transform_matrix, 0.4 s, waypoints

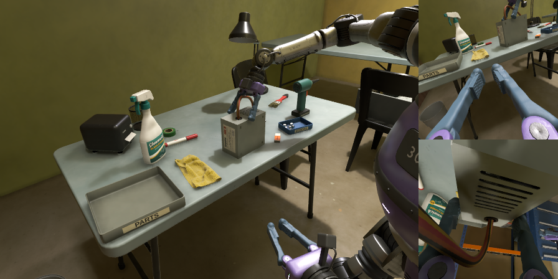R 410 -507 147, 46 37 -81, -60 80 3, 85. L 421 -34 69, 26 -96 3, -96 -26 0, 14. Camera 582 389 548, -5 -88 -48, -99 9 -7
right matrix: -0.660 -0.598 0.456 0.410 -0.470 0.801 0.370 -0.507 -0.587 0.030 -0.809 0.147; gripper: 0.085
left matrix: -0.006 -0.965 0.264 0.421 0.033 -0.264 -0.964 -0.034 0.999 0.003 0.033 0.069; gripper: 0.014

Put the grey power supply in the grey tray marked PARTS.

right matrix: -0.657 -0.598 0.460 0.410 -0.469 0.801 0.371 -0.507 -0.590 0.028 -0.807 0.148; gripper: 0.077
left matrix: -0.006 -0.965 0.264 0.421 0.033 -0.264 -0.964 -0.034 0.999 0.003 0.034 0.069
